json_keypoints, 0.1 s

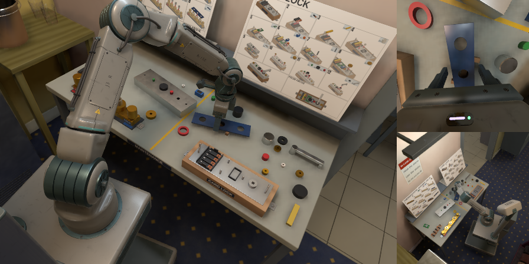R 538 -223 31, 0 0 -100, 99 12 0, 75. Base. Camera -171 -319 745, 65 15 -75, 34 -94 11
{"arm": {"points": [537.4, -223.4, 151.2, 490.7, -229.0, 31.1, 584.6, -217.7, 31.3]}, "base": [0.0, 0.0, 0.000]}

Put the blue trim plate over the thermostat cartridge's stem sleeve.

{"arm": {"points": [537.3, -223.4, 144.1, 490.8, -228.9, 23.9, 584.6, -217.7, 24.2]}}
